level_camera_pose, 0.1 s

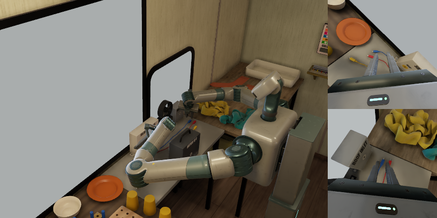R 207 1268 1941, 12 85 52, 95 4 -30, 24. L -115 1190 1461, -61 78 14, -24 -35 91, 32. Base. Camera 1336, 1 53 85, 100 -3 0
R552817735512585552595504470024 L471797615439578514476465591032 B500500500

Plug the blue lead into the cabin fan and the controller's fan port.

R551822737522584550592500461024 L469801615442582501457468585032
